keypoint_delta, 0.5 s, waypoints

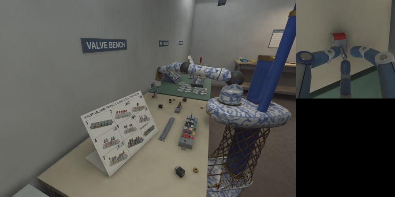R 73 504 1397, -20 96 19, -33 -25 91, 20, tips 0 -18 146, 16 9 146, -16 9 146. Base. Camera 565, 0 38 92, 100 -1 0

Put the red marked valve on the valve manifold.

R500504500497499507502502493t500504500i497498500m504498500 B500500500
